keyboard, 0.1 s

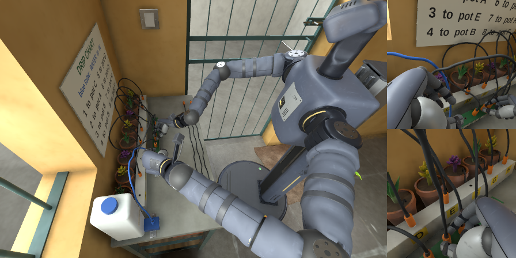R -148 693 548, -49 77 -40, -65 -1 76, 3, tips 15 34 124, 16 60 125, 7 44 71, -10 41 61, -21 40 55. L -102 550 367, 3 65 76, 100 0 -4, 8, tips 15 -30 125, 15 -63 125, 6 -44 74, -9 -41 66, -21 -39 60. Base. Camera 751, 4 75 66, 100 -6 0

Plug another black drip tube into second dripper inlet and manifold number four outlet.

R> r2 z7 index 0 1 0 L> x1
